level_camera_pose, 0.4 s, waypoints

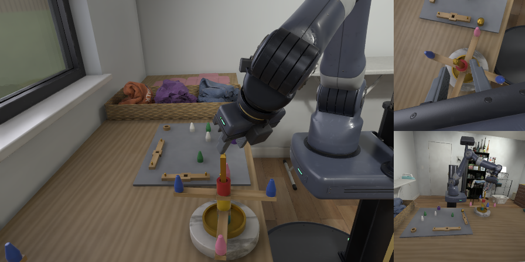R 56 266 473, -25 83 51, 89 0 45, 36. Camera 524, -2 44 90, 100 5 0
R514566368475583551589500545036

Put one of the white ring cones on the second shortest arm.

R511555389481585549593500536036
